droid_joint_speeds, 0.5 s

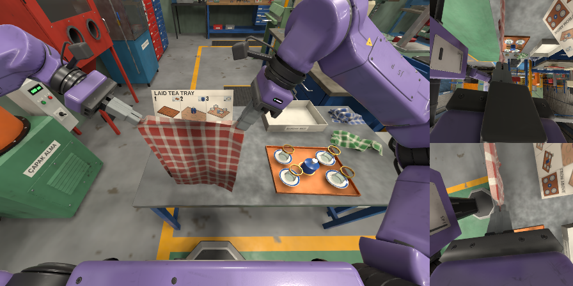R joints 107 43 114 109 81 117 -49, 394 -70 1209, 3 39 -92, 100 -7 0, 2. L joints 170 60 27 106 14 -93 130, 416 209 1206, -7 -73 -68, 98 -18 9, 2. Torso joints 739. Base. Head 0 50. Camera 127 0 1451, 64 0 -77, 0 -100 0

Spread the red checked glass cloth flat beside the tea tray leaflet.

[0.04, 0.02, -0.01, -0.10, 0.03, 0.08, -0.20, 1.00, -0.01, 0.32, 0.29, 0.15, -0.24, 0.05, 0.69, 1.00, 0.002, 0.000, 0.000, 0.000, 0.00, 0.00]
